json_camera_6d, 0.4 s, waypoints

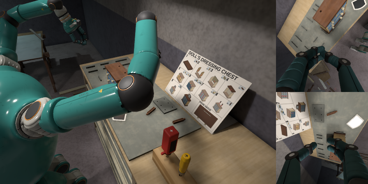R 53 -131 800, 10 47 87, -84 52 -19, 26, tips 0 -22 145, 12 21 146, -12 21 146. L -325 -291 1020, 41 66 63, -41 75 -52, 0, tips 0 3 143, 12 -1 145, -12 1 144. Base. Camera 689, 0 -80 -60
{"right": {"position": [0.053, -0.131, 0.800], "rotation": [0.541, 0.712, -0.448, -0.835, 0.517, -0.185], "gripper": 0.026, "thumb": [0.000, -0.022, 0.145], "index": [0.012, 0.021, 0.146], "middle": [-0.012, 0.021, 0.146]}, "left": {"position": [-0.325, -0.291, 1.020], "rotation": [0.814, 0.052, -0.579, -0.415, 0.750, -0.516], "gripper": 0.000, "thumb": [0.000, 0.003, 0.143], "index": [0.012, -0.001, 0.145], "middle": [-0.012, 0.001, 0.144]}, "base": [0.000, 0.000, 0.000]}

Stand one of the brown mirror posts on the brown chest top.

{"right": {"position": [0.053, -0.131, 0.799], "rotation": [0.541, 0.712, -0.447, -0.835, 0.517, -0.186], "gripper": 0.026, "thumb": [0.000, -0.022, 0.145], "index": [0.012, 0.022, 0.147], "middle": [-0.012, 0.022, 0.146]}, "left": {"position": [-0.325, -0.291, 1.020], "rotation": [0.814, 0.052, -0.578, -0.414, 0.750, -0.516], "gripper": 0.000, "thumb": [0.000, -0.010, 0.136], "index": [0.012, 0.010, 0.139], "middle": [-0.012, 0.011, 0.139]}, "base": [0.027, -0.011, -0.213]}
